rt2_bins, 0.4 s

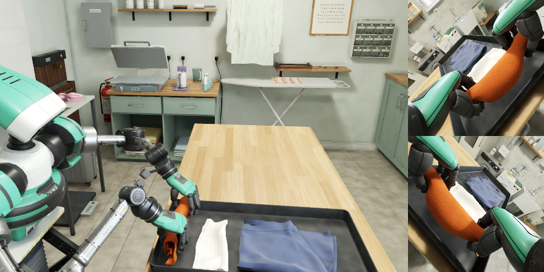R 538 -71 214, 4 4 -100, 95 30 5, 17, tips 15 18 125, 21 50 126, 4 49 127, -13 48 122, -28 49 110. L 536 87 216, 4 -4 -100, -95 32 -5, 24, tips 15 -25 125, 21 -64 125, 4 -64 125, -13 -59 122, -27 -60 109. Base. Camera 715 -876 879, -11 92 -37, 99 12 0

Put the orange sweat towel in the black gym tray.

0 131 128 109 128 138 127 250 128 128 128 128 128 128 128 128 128 128 128 128 128 128 128 131 128 109 127 137 128 230 128 128 128 128 128 128 128 128 128 128 128 128 128 128 128 128 128 128
